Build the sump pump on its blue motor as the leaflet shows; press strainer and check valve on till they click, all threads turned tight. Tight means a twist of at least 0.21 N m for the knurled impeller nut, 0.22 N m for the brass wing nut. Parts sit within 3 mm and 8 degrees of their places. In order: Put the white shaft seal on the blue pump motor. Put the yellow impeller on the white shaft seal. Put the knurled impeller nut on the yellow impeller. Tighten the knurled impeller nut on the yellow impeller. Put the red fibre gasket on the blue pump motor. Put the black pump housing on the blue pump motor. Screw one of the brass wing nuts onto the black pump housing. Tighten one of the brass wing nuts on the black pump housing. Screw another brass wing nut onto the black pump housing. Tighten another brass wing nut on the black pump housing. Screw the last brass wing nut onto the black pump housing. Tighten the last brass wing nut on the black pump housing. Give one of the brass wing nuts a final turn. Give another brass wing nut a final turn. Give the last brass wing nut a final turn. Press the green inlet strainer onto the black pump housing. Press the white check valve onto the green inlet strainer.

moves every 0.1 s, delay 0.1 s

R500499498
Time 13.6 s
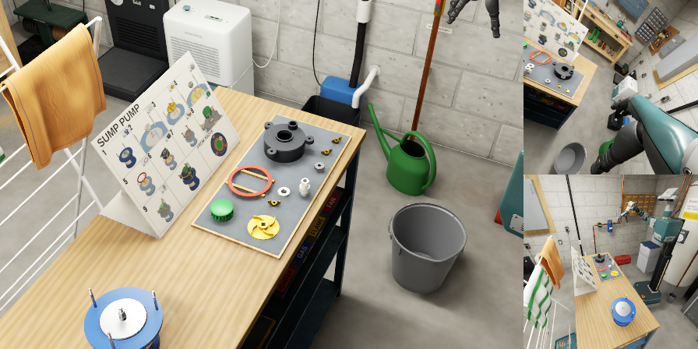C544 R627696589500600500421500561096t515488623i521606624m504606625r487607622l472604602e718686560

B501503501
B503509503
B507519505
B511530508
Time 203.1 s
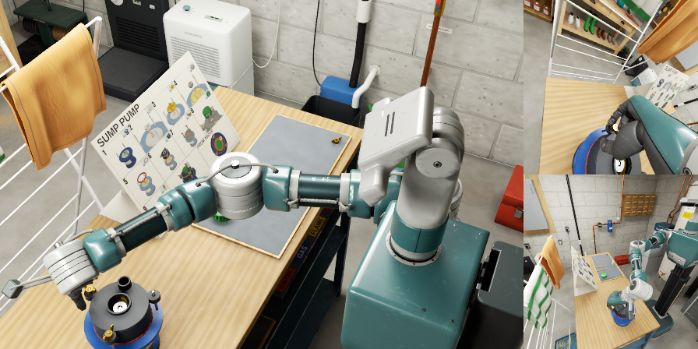C544 R408750432502600496461505592015t515525625i515568625m506544574r491540566l479539559e488696456

R516500511
R520500506e506497522
R520500499i499501501e504499514
R518501492e502501506
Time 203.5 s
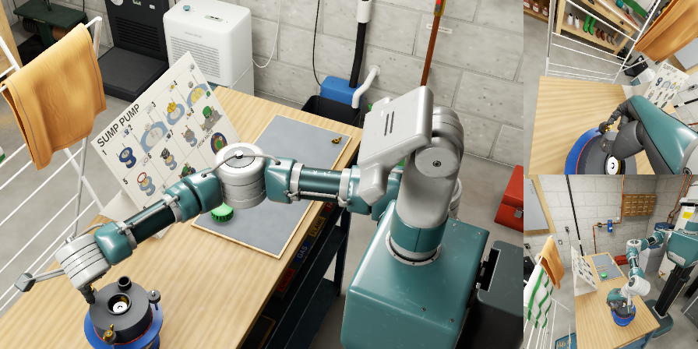C544 R412750435501600496461504592015t515525625i516568625m506544574r491540566l479539559e490696462

R514502488
R509499487i499497499
R503490490i500495499
R491488494i500495499
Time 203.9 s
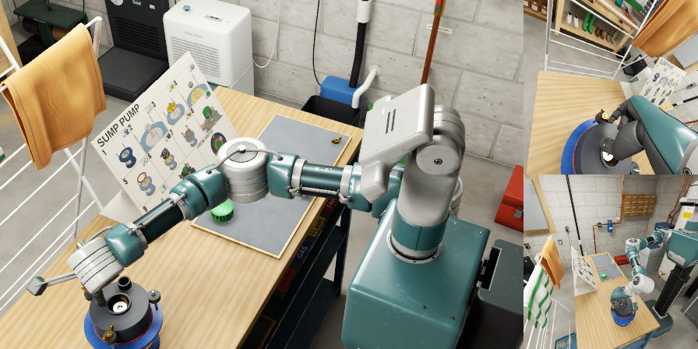C544 R417750433501600496461504592018t515525625i515572626m506544574r491540566l479539559e491696464

R474491498i500495499
R470500500
R481509500i501499500
R496512504i500501500
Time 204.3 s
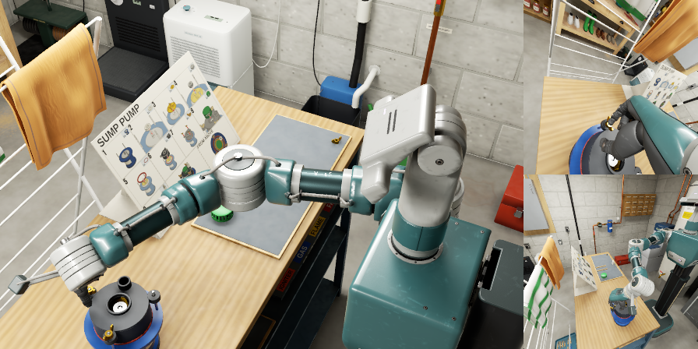C544 R409747431502600495461505592015t515525625i515567625m506544574r491540566l479539559e488695456

R505508509
R511502513
R516500511
R519500506e505498520
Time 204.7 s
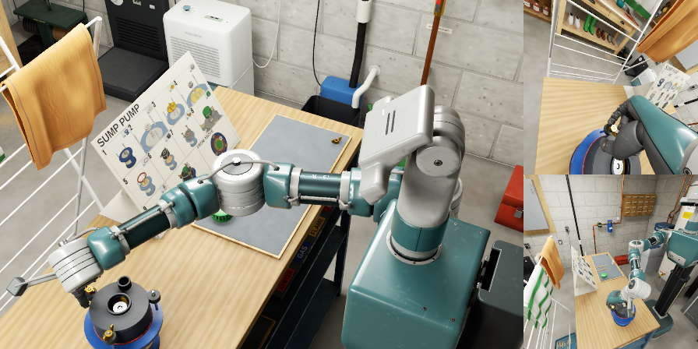C544 R409750434501600496461505592015t515525625i515568625m506544574r491540566l479539559e489697458

R520500499
R517500491i499499500
R513500486
R507496486i500496500
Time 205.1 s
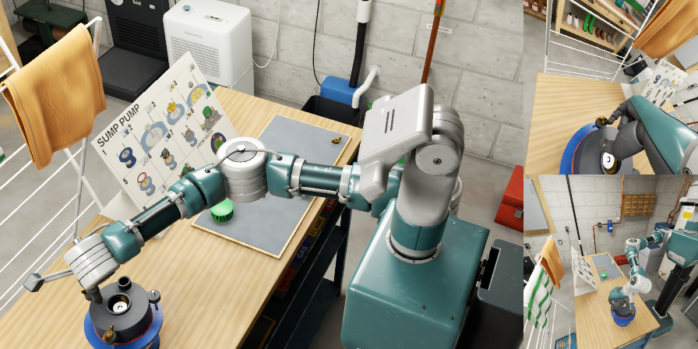C544 R415750435501600496461504592017t515525625i515572626m506544574r491540566l479539559e491696464

R503490490i500495500
R491488496i501494499
R475491499i501494499
R470500500
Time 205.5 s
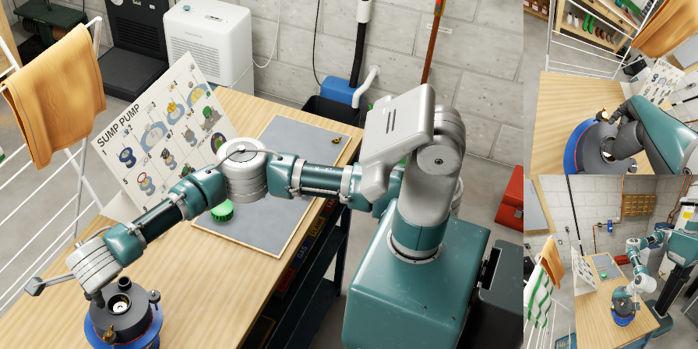C544 R416747431502600496461505592016t515525625i514569626m506544574r491540566l479539559e490695462

R481509499i500500499
R496513503i500502500
R505508509
R510502513
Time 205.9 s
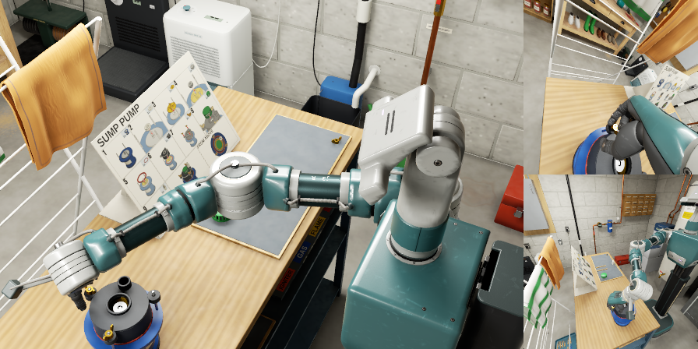C544 R408750432502600496461505592015t515525625i515567625m506544574r491540566l479539559e489697456

R515499511
R519499506
R520500499e504500514
R517501496i498500500e502500507
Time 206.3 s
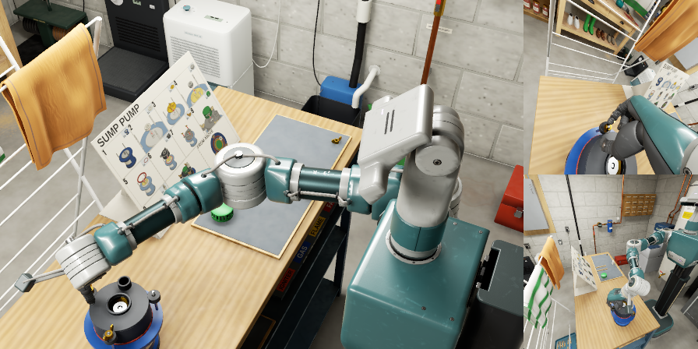C544 R412750435501600496461504592016t515525625i516569625m506544574r491540566l479539559e490697462

Re501499503
R504501497
Ri500496500
Ri500495500
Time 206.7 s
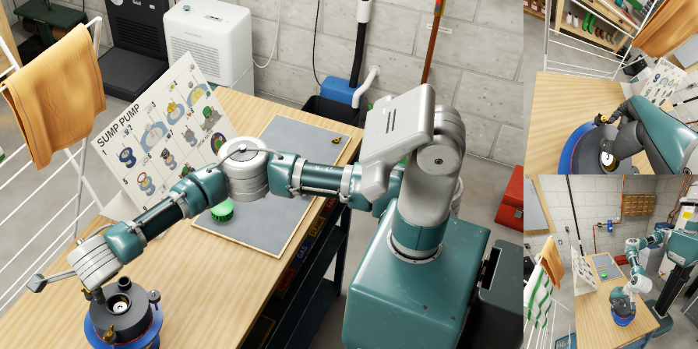C544 R416750435501600496461505592017t515525625i514572626m506544574r491540566l479539559e491696465

Ri500494499
R503500493
R505499488i501493499
R504494488
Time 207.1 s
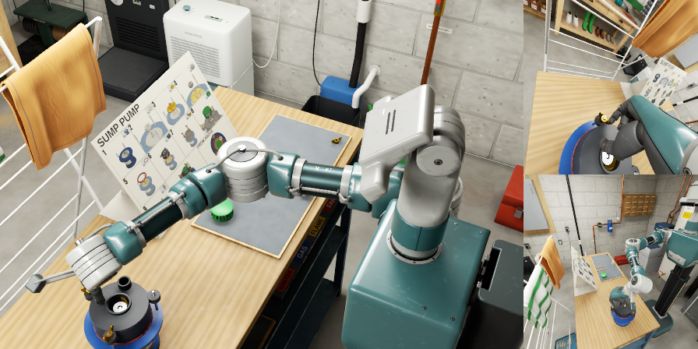C544 R416750434502600496461505592017t515525625i514571626m506544574r491540566l479539559e491696464

R501489493i501493499
R485489498e495491483
R471494500i500498499
R473504500i500503500
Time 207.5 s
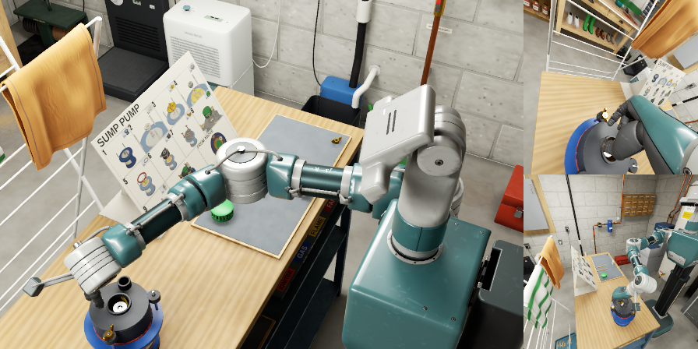C544 R415747431502600495461505592014t515525625i515564625m506544574r491540566l479539559e490695461

R488513500
R500511506i500503501
R506505511
R512500513
